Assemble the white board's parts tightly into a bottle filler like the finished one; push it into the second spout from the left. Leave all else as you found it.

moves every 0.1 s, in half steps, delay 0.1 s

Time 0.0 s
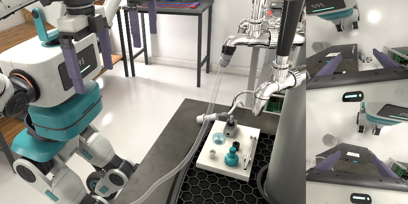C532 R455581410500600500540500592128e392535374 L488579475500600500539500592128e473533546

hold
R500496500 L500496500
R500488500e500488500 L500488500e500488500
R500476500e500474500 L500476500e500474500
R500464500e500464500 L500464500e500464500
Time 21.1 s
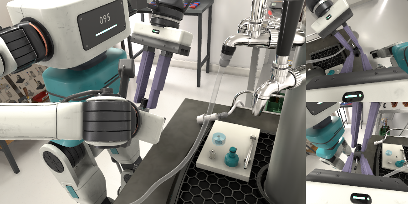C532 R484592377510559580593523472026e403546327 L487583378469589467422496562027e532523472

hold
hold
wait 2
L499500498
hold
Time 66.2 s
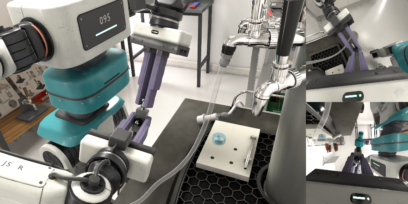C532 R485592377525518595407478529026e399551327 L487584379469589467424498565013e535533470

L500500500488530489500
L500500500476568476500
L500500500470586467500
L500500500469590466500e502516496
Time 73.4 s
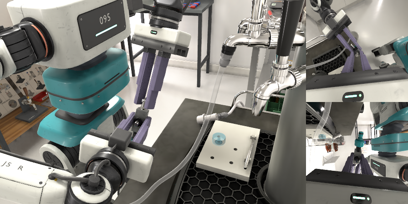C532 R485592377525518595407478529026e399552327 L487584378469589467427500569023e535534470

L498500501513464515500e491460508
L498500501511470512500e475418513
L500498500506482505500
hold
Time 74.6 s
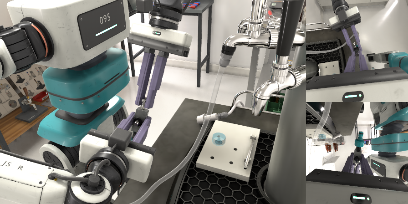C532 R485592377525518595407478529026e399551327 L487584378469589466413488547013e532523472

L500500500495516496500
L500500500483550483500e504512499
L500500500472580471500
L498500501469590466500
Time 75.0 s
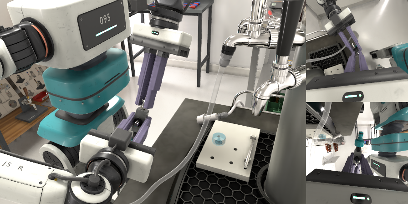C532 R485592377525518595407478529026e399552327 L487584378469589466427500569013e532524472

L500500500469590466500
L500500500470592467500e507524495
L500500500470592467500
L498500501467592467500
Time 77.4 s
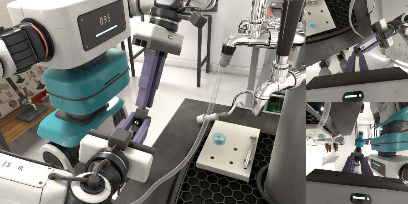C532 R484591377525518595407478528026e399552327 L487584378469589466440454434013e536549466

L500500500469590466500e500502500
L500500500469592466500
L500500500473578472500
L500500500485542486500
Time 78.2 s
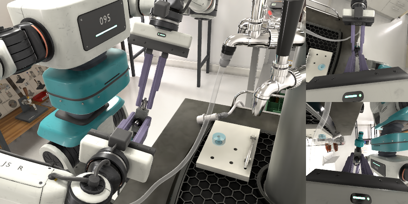C532 R485592377525518595407478529026e399552327 L487584378469589466405471511013e535551466

hold
hold
L500500500501496502500
L500500500514466512500
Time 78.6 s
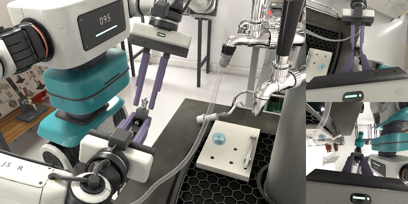C532 R485592377525518595407478529026e399552327 L486584378469589466405471511023e535551466

L500500500527428528500
L500500500531408534500e501486502
L502500499534402535500
L501500502535402536500
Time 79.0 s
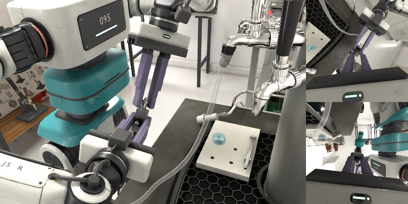C532 R485592377525518595407478529026e399552327 L486584378469589466422456455023e536550466

L500500500533402538500
L500500500535402536500e502484506
L500500500535404536500
L500500500534404535500
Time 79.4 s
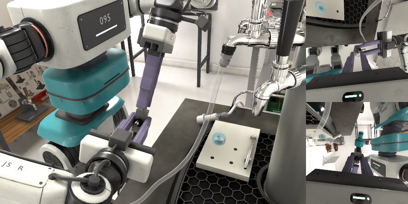C532 R485592377525518595407478529026e399552327 L487584378469589467489462408023e536547467

L500500500535402536500
L500500500535402536500
L500500500535404536500e501484504
L500500500535404536500
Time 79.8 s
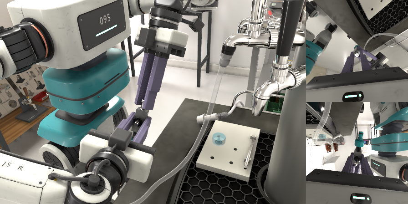C532 R485592377525518595407478529026e399552327 L486584378469589467563493422023e536545467

L500498500534402535500
L501500502534402535500e501480509
L500500500533404538500
L500500500533404538500
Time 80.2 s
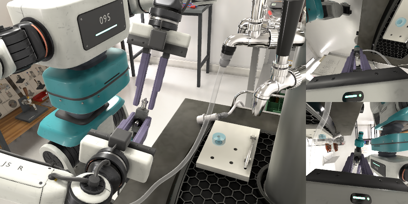C532 R485592377525518595407478529026e399551327 L487584378469589467595528488023e536541468

L500500500535402536500e498482504
L500500500535402536500
L500498500533402538500e497474507
L501500502533404538500
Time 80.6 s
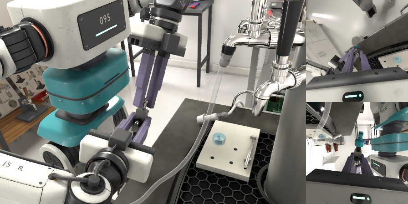C532 R485592377525518595407478529026e399552327 L486584378469589467564546561023e536537469

L500500500535404536500
L500500500535404536500
L498500501534402535500e495472506
L498500501534402535500
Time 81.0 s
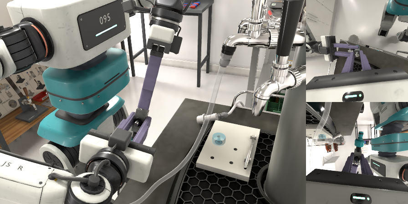C532 R485592377525518595407478529026e399552327 L487584378468589467492532594023e535533470

L500500500533404538500
L500500500533404538500e492474506
L502498499534404535500
L500498500523436523500
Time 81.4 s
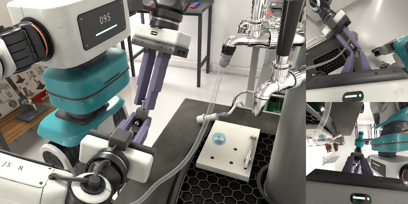C532 R485592377525518595407478529026e399551327 L487584378469589467424498565023e533526472

L498500501508476509500
hold
hold
L500500500500500500477
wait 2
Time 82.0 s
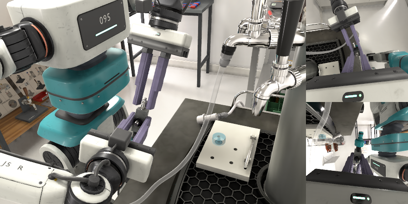C532 R485592377525518595407478529026e399551327 L486584379469589467413488549023e532524472

hold
hold
hold
L500500500497504500500
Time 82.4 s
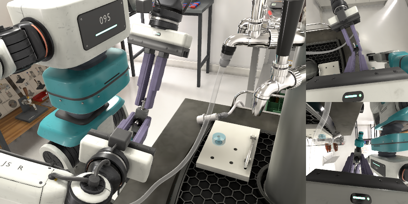C532 R484592377525518595407478529026e399551327 L487584378469589467413488549013e532524472

L500500500486534488500
L500500500475572474500e505516497
L500500500469592466500
L499500498466596465500
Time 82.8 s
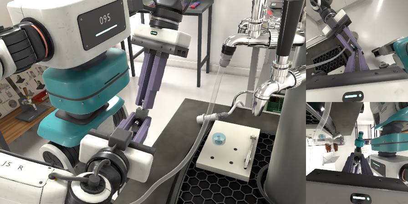C532 R485592377525518595407478529026e399552327 L487584378469589467436507577013e533526472

L500500500466596465500
L500500500465596464500e507524495
L498500501465598464500
L498500501468598464500
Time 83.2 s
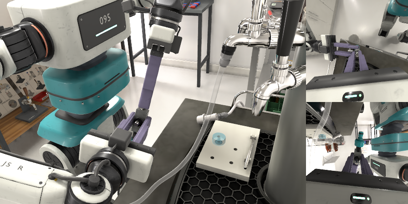C532 R485591377525518595407478529026e399552327 L487584378469589466509538592013e535532471

L500500500468598464500e503522493
L500500500466598465500
L500500500465596464500
L498500501465596464500e501516494
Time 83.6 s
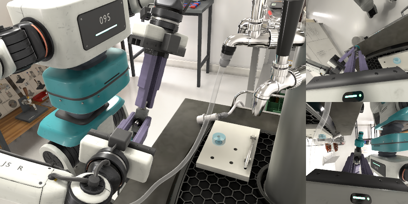C532 R485592377525518595407478529026e399551327 L487584378468589466576545547013e536538469

L498500501468598464500
L500500500468598464500
L500500500466596465500e500514497
L500500500465596464500
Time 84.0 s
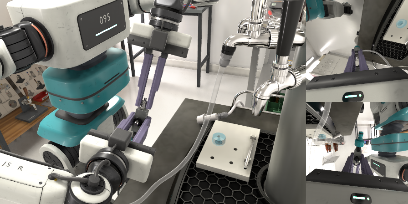C532 R485592377525518595407478529026e399551327 L487584378469589467593522471013e536542468

L498500501465598464500
L497500500465598464500
L500500500466596465500e499512496
L500500500466596465500
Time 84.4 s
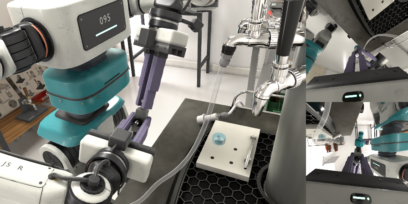C532 R484592377525518595407478529026e399552327 L487584378469589466549485414013e536545467

L500500500465598464500
L498500501465598464500e498508494
L498500501468598464500
L500500500468598464500
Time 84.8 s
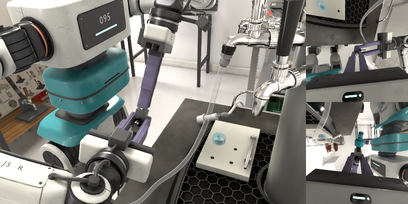C532 R485591377525518595407478529026e399551327 L487584378469589466473458413013e536548467

L500500500465598464500
L500500500463596465500e501504502
L500500500467588467500
L500498500473576472500
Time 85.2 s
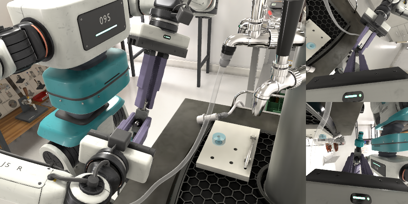C532 R485592377526518595407478529026e399552327 L487585379469589466415458468014e536550466

L499498498480560478500
L500500500484544484500
L500500500492526491500
hold
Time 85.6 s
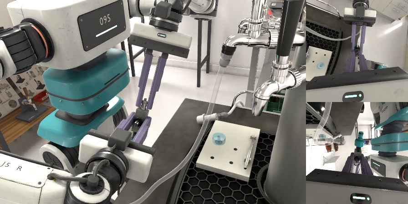C532 R485592377525518595407478529026e399552327 L487584378469589467405470510013e535551466

L499500498499502498500
hold
hold
R501500502501498502500 L500498500500500500510
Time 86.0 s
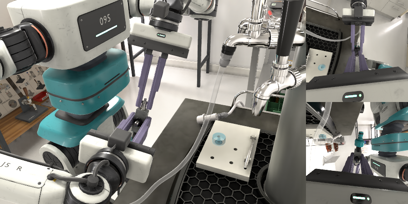C532 R485592377525518595407478529026e399552327 L487584378469589467405471512013e535551465

hold
hold
hold
L498500501
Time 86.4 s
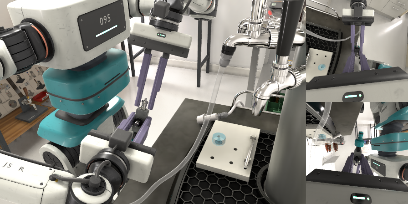C532 R485592377525518595407477528026e399552327 L487584378469589467405471512023e535551465

hold
L500502500500498500500
L500500500511468512500
L500500500524430527500
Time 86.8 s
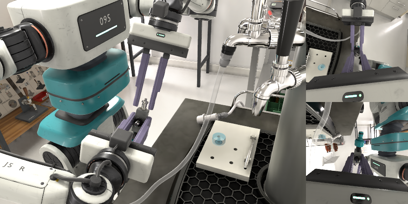C532 R485592377524518595407477528026e400552327 L486584378469589467405470508023e535551465

L502500499530412533500e502488503
L500500500533408533500
L501500502534406535500
L501502502532406536500
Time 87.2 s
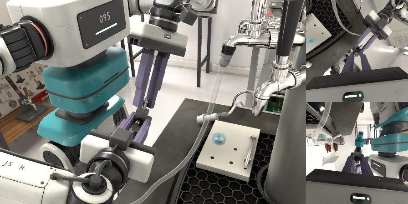C532 R485592377524518595407477528026e400551326 L486584378469589467432455442023e536549466

L502500499532408536500e503484508
L500500500534408535500
L500498500534406535500
L497498500533408533500
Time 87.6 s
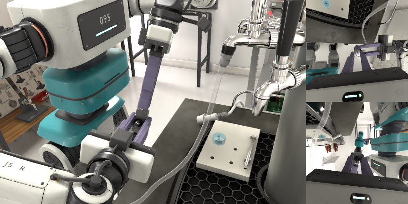C532 R485592377524518595407477528026e400552327 L487584378469589467501465406023e536547467

L500500500533408533500
L500500500531410534500
L501502502522438524500
L501500502508476509500
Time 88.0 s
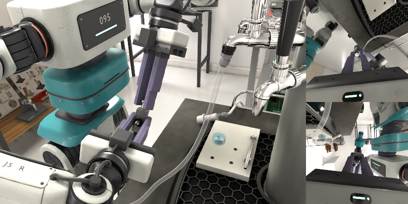C532 R485592377524518595407477528026e400552327 L486584378469589466566495425023e536545467

hold
hold
L499500498500500500477
hold
hold
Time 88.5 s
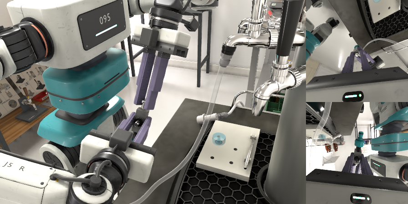C532 R485592377524518595407477528026e400552327 L487584378469589466569497428023e536545467

hold
hold
hold
L498500501500504500500
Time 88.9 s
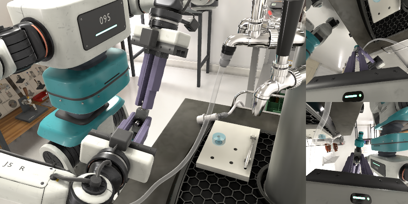C532 R485592377524518595407477528026e400552327 L487584378469589466569497428013e536545467

L498500501489532488500e500500500
L498500501476568476500
R500498500500500500500 L500500500470588467500
L500500500469592466500e500508500
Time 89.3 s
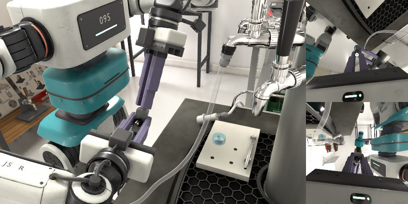C532 R485592377525518595407478529026e400551327 L486584378468589467540481411014e536546467

L500500500467590467500
L500500500467590467500
R498500501 L500500500466592465500
L502502499466592465500e500504500
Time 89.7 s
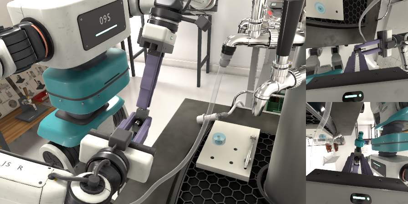C532 R485592377525518595407478529026e399552327 L486584378468589467469457415014e536548466

L500500500467592467500
L500498500467590467500
L500498500470584467500
L500500500472576471500
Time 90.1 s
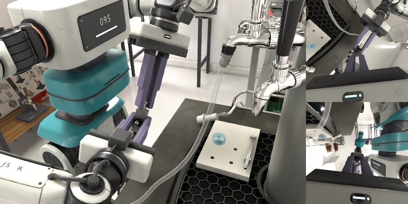C532 R485591377525518595407478529026e399552327 L487584378469589467415458468014e536550466

L499500498478560479500
L500500500484544484500
L498500501492526491500
hold
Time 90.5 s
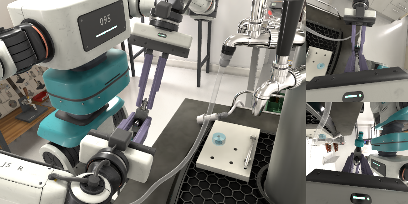C532 R485592377525518595407478529026e399552327 L487584378469589466405470510013e535552465

hold
L499500498500500500510
hold
hold
hold
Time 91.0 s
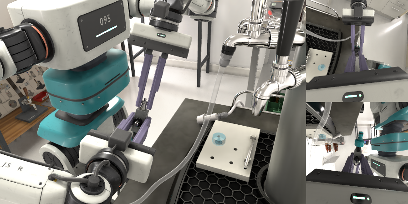C532 R484592377525518595407478529026e399552327 L486584378469589467405471512016e535552465

L501498502
L508482509500498500500e505484507
L519464516501494502500e510474518
L536474521511466512500
